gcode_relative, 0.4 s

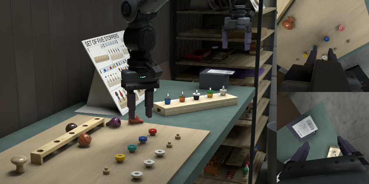R 359 -330 202, 0 0 -100, -96 27 0, 94. L 438 457 106, 0 0 -100, -74 -68 0, 38. Base. Camera -46 1482 439, 42 -88 -23, -90 -43 -1

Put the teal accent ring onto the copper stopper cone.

T2 G91 G1 X1.1 Y45.5 Z-30.0
